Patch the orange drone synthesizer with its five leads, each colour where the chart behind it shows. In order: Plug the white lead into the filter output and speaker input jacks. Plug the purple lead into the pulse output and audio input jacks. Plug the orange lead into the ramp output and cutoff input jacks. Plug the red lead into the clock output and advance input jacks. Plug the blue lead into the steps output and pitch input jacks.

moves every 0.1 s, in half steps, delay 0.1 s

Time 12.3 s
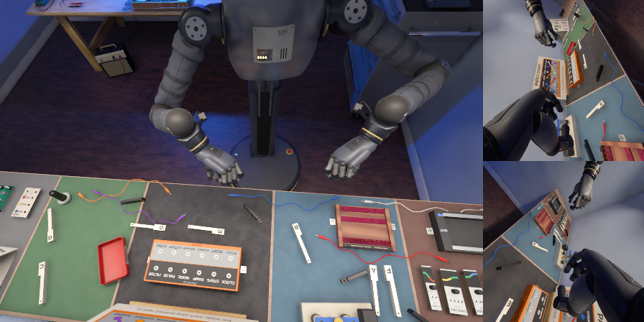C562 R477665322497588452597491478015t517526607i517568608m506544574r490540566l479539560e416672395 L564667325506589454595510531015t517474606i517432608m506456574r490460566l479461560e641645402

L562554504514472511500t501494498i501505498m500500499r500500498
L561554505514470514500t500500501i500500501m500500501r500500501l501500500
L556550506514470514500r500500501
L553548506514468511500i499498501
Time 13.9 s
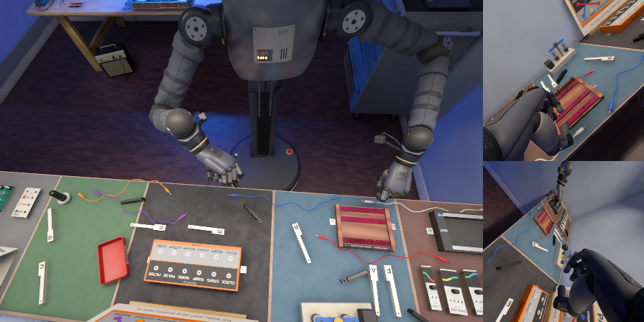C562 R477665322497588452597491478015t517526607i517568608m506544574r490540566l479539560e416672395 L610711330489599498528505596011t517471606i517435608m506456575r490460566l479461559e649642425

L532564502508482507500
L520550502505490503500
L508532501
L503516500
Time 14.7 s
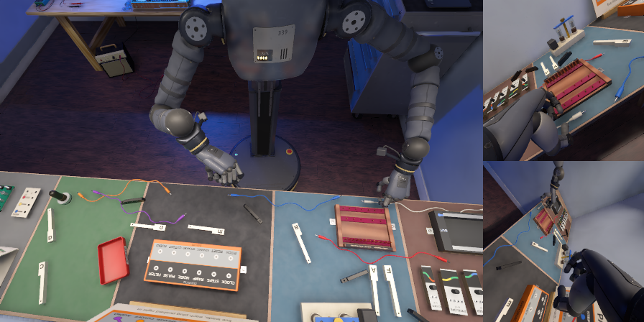C562 R477665322497588453597491478015t517526607i517568608m506544574r490540566l479539560e416672395 L616725330484599503516500599011t517471606i517435608m506456575r490460566l479461559e646649425

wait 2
L493514498488496502500
L486526496478492502500
L483532498474490503500
L485530497477490503500
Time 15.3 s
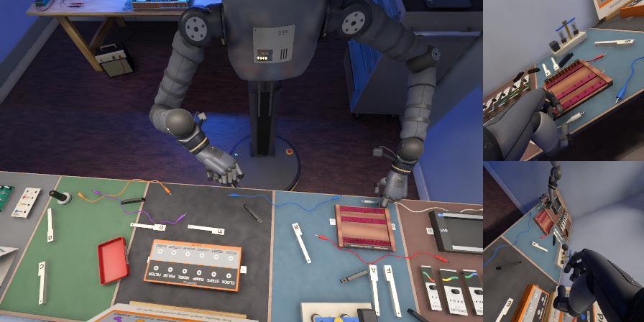C562 R477665322497588453597491478015t517526607i517568608m506544574r490540566l479539560e416672395 L615728329484599495513507599011t517471606i517435608m506456575r490460566l479461559e645651427

L489536499486494501500
L496538498
L502530499
L502520499t500499500
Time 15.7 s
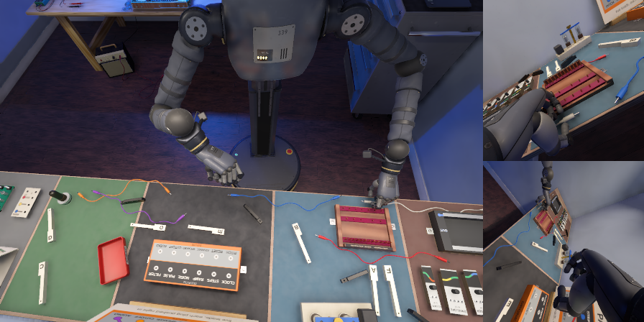C562 R477665322497588452597491478015t517526607i517568608m506544574r490540566l479539560e416672395 L613735329483597483509519598011t517471606i517435608m506456575r490460566l479461559e641659430

L501514504507500499500t500497499i500502499m500500499r500500499
L501516507514502499500t500495498i500504499m500500497r500500497l500500498
L501518507520504499500t501494497i501506498
L500520510524504498500i501506498m500500497r500500497l501500497
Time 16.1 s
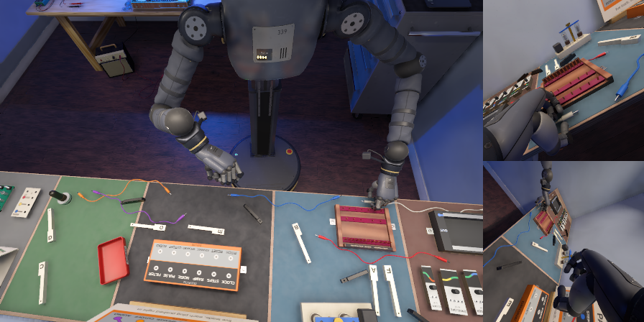C562 R477665323497588452597491478015t517526607i517568608m506544574r490540566l479539560e416672395 L613736328483597484509517598008t517469606i518435607m506456574r490460565l479461559e641658428

L500522513523502497500m500500497r500500497
L499524514519502498500t500501501i500503501m500500497r500500497l501499498
L499526514514502499500t500500501i501504501m500500497r500500497l500500498
Lt500499500i501505500m500500497r500500497l500500498
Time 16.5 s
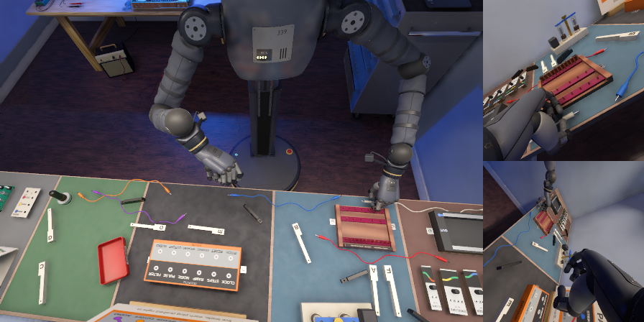C562 R477665322497588452597491478015t517526607i517568608m506544574r490540566l479539560e416672395 L613736328484599494511508599003t518465604i518437605m506456570r490460561l479461556e642657425

L499528514t500497499i501506499m500500497l500500498
Lm500500497r500499497l500499498
Lm500500497l500499498
Li501506500
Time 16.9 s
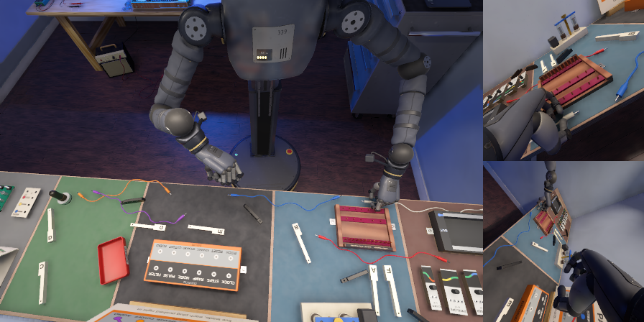C562 R477665322497588452597491478015t517526607i517568608m506544574r490540566l479539560e416672395 L613736328484599495511507599001t518463604i518437605m506456566r490460558l479460553e642656424

Lm500499498r500499499l500499499
Lt500498500i500502503l500499499
Li499500504m500499499r499498499l500499499
Lt500497500i499500504
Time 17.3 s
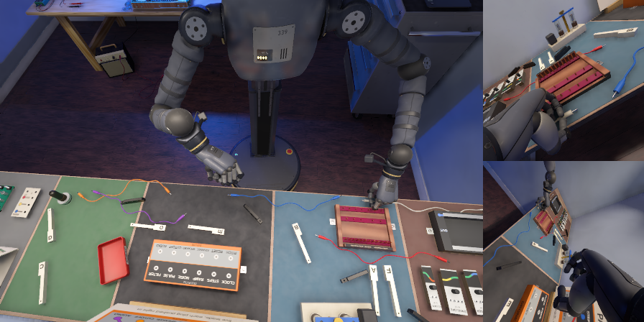C562 R477665322497588452597491478015t517526607i517568608m506544574r490540566l479539560e416672395 L613738329484599497511505599000t518462603i520446602m506456563r490459557l478459551e641657424

Lt500497500i499500504
Li500500503
Lt500496499i500501503
hold
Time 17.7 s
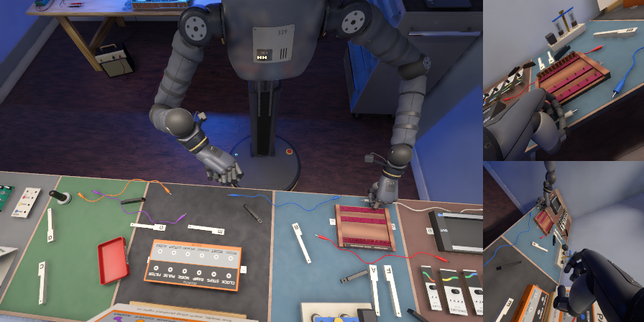C562 R477665322497588452597491478015t517526607i517568608m506544574r490540566l479539560e416672395 L613737330484599498511504599000t518461604i520447602m506455563r490457556l478458551e641657424

hold
Lt500495498
Li499501503
hold
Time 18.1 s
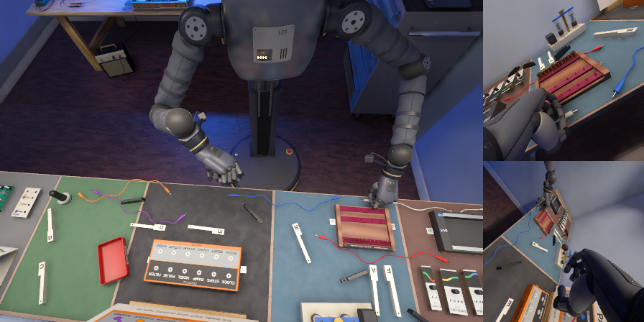C562 R477665322497588452597491478015t517526607i517568608m506544574r490540566l479539560e416672395 L613737330484599498511504599000t518461605i520448602m506455563r490457556l478458551e642657424

hold
hold
L499504506
L499492506
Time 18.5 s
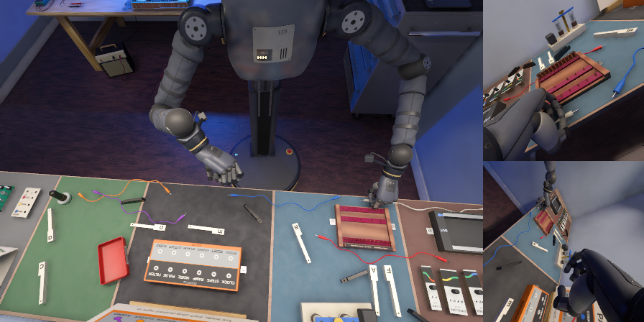C562 R477665322497588452597491478015t517526607i517568608m506544574r490540566l479539560e416672395 L613737330484599498511504599000t518461605i520448603m506455563r490457556l478458551e642657424

L500486500491502502500t500499499i499498503m500500502r500500502l500501501
L499482493481502502500t500505500i499494502m500501507r500501503l501501503
L499486496486502501500t500509503i499490503m500500507r500502508l501502507
L499492498t500508502m500501509r500501505l501501505
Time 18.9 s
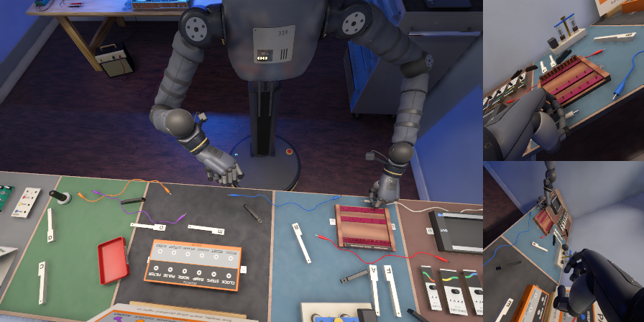C562 R477665322497588453597491478015t517526607i517568608m506544574r490540566l479539560e416672395 L613735329483598492512510599000t518460605i519445606m506456565r490458558l478459552e643655426

Li499496501l500501502
Lr500500502l500500502
hold
Lr500500502
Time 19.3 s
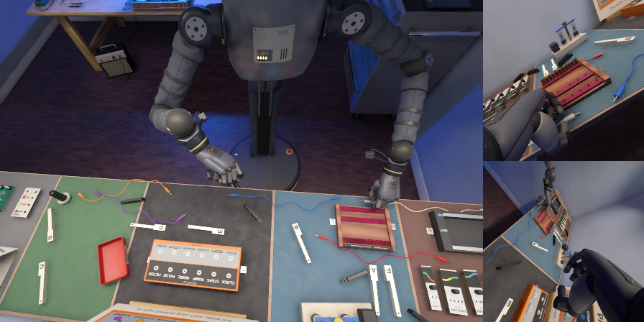C562 R477665322497588453597491478015t517526607i517568608m506544574r490540566l479539560e416672395 L613734329483598490512512598006t518468607i518438608m506457574r490459563l478461557e643655427

Lr500500502l500500501
hold
Lt500504500i500496500
L501500502494498499500t499511500i499488499
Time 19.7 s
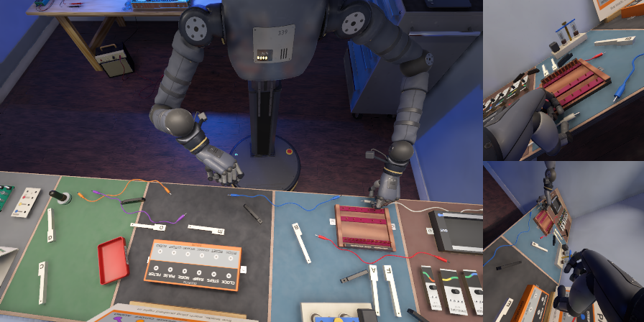C562 R477665322497588452597491478015t517526607i517568608m506544574r490540566l479539560e416672395 L613734329483598490512512598007t518469607i518438608m506457574r490459566l478461559e643655427

L501498504489498499500t499512501i499488499
L499500506486498499500t499509501
L498502504486498499500t499504499i499497500
L498504504486498499500
